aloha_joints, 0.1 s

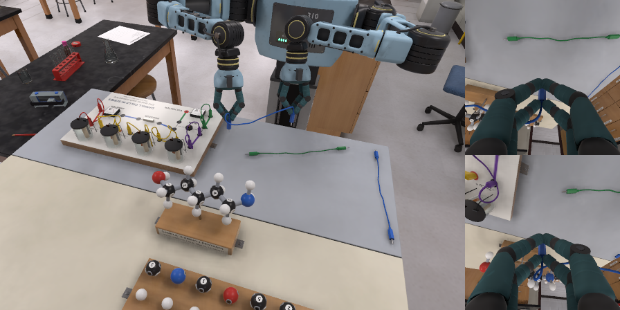R joints 98 50 -92 119 83 -78 -43, 468 -118 1063, 28 12 -95, -40 91 0, 0, tips 19 -5 131, 19 6 131, -19 8 131, -19 -9 131. L joints 99 25 -89 122 -96 99 -150, 382 55 1072, 28 12 -95, -40 92 0, 0, tips 19 5 131, 19 -6 131, -19 -10 131, -19 7 131. Torso joints 749. Base. Camera 1129 116 1585, -67 -22 -70, -33 94 2
[1.725, 0.437, -1.547, 2.133, -1.678, 1.733, -2.625, 0.00, 0.019, 0.005, 0.131, 0.019, -0.006, 0.131, -0.019, -0.010, 0.131, -0.019, 0.007, 0.131, 1.705, 0.866, -1.602, 2.073, 1.454, -1.366, -0.758, 0.00, 0.019, -0.005, 0.131, 0.019, 0.006, 0.131, -0.019, 0.008, 0.131, -0.019, -0.009, 0.131, 0.749, 0.000, 0.000, 0.000]

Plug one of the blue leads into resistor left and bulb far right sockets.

[1.727, 0.417, -1.547, 2.122, -1.676, 1.738, -2.617, 0.00, 0.019, -0.007, 0.125, 0.019, 0.014, 0.121, -0.019, 0.010, 0.121, -0.019, -0.011, 0.121, 1.704, 0.885, -1.601, 2.082, 1.456, -1.361, -0.767, 0.00, 0.019, 0.007, 0.125, 0.019, -0.013, 0.121, -0.019, -0.013, 0.121, -0.019, 0.011, 0.121, 0.749, -0.001, -0.030, -0.076]
